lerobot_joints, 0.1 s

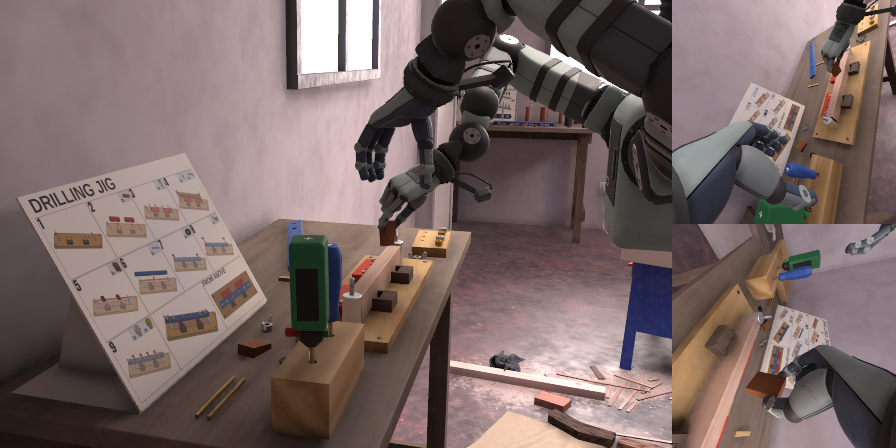R joints 118 24 66 124 39 34 -71, 487 7 146, 53 -10 -84, 42 89 16, 15, tips 12 20 104, 13 57 105, 5 37 52, -8 36 46. L joints 167 73 51 115 76 -25 -74, 411 322 286, 0 0 -100, -86 51 0, 66, tips 13 0 105, 17 -79 105, 3 -79 105, -11 -79 102. Torso joints 714. Base. Camera 251 1181 432, 26 -94 -23, -96 -27 0
{"right_j1.pos": 118.3, "right_j2.pos": 24.5, "right_j3.pos": 65.9, "right_j4.pos": 124.0, "right_j5.pos": 39.5, "right_j6.pos": 34.0, "right_j7.pos": -71.0, "right_grip.pos": 18, "right_thumb_x.pos": 12.3, "right_thumb_y.pos": 20.2, "right_thumb_z.pos": 104.3, "right_index_x.pos": 13.2, "right_index_y.pos": 57.2, "right_index_z.pos": 105.0, "right_middle_x.pos": 5.4, "right_middle_y.pos": 37.4, "right_middle_z.pos": 52.5, "right_ring_x.pos": -8.3, "right_ring_y.pos": 35.9, "right_ring_z.pos": 46.4, "left_j1.pos": 166.8, "left_j2.pos": 73.4, "left_j3.pos": 50.8, "left_j4.pos": 114.8, "left_j5.pos": 76.2, "left_j6.pos": -25.4, "left_j7.pos": -74.1, "left_grip.pos": 82, "left_thumb_x.pos": 12.9, "left_thumb_y.pos": 0.3, "left_thumb_z.pos": 104.6, "left_index_x.pos": 17.5, "left_index_y.pos": -78.9, "left_index_z.pos": 105.1, "left_middle_x.pos": 2.9, "left_middle_y.pos": -78.7, "left_middle_z.pos": 105.1, "left_ring_x.pos": -10.6, "left_ring_y.pos": -78.7, "left_ring_z.pos": 102.4, "t1.pos": 713.8, "forward.pos": 0.0, "left.pos": 0.0, "turn_left.pos": 0.0}

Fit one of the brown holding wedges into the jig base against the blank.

{"right_j1.pos": 114.1, "right_j2.pos": 22.5, "right_j3.pos": 65.4, "right_j4.pos": 122.5, "right_j5.pos": 31.1, "right_j6.pos": 36.9, "right_j7.pos": -84.2, "right_grip.pos": 0, "right_thumb_x.pos": 13.5, "right_thumb_y.pos": 36.7, "right_thumb_z.pos": 99.2, "right_index_x.pos": 14.7, "right_index_y.pos": 41.4, "right_index_z.pos": 100.0, "right_middle_x.pos": 5.4, "right_middle_y.pos": 37.5, "right_middle_z.pos": 52.4, "right_ring_x.pos": -8.3, "right_ring_y.pos": 35.9, "right_ring_z.pos": 46.3, "left_j1.pos": 166.8, "left_j2.pos": 73.2, "left_j3.pos": 50.9, "left_j4.pos": 114.7, "left_j5.pos": 76.2, "left_j6.pos": -25.5, "left_j7.pos": -74.1, "left_grip.pos": 82, "left_thumb_x.pos": 13.4, "left_thumb_y.pos": 0.4, "left_thumb_z.pos": 104.1, "left_index_x.pos": 17.5, "left_index_y.pos": -78.7, "left_index_z.pos": 105.1, "left_middle_x.pos": 2.9, "left_middle_y.pos": -78.9, "left_middle_z.pos": 105.1, "left_ring_x.pos": -10.5, "left_ring_y.pos": -78.9, "left_ring_z.pos": 102.4, "t1.pos": 712.7, "forward.pos": 0.1, "left.pos": 0.0, "turn_left.pos": 0.0}
